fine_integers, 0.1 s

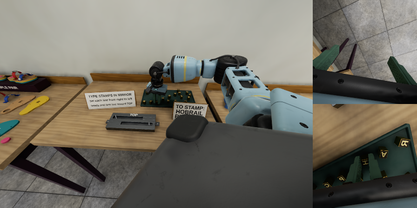R 475 -474 31, 1 -1 -100, 94 34 1, 17. L 419 285 313, 0 0 -100, 0 100 0, 110. Base. Head -52 41. Camera 165 -66 458, 46 -59 -66, -79 -61 0
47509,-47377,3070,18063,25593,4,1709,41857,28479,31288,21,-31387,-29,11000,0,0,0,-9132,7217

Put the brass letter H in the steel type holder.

47479,-47338,4070,18118,25556,6,0,41871,28465,31292,20,-31386,-31,11000,0,-4,-2,-9112,7213
